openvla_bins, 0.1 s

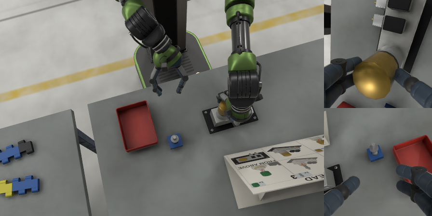R 23 -62 907, 6 85 53, -100 3 6, 47, tips 0 -33 145, 12 32 147, -12 32 147. L 227 0 951, -8 -1 100, 37 93 4, 41, tips 0 29 144, 12 -29 146, -12 -30 146. Base. Camera 1044, -6 -33 -94

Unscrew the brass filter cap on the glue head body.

128 128 128 128 128 128 96 128 128 128 128 128 128 128 128 128 128 128 128 125 114 88 53 128 128 128 128 128 128 128 128 128 128 128 128
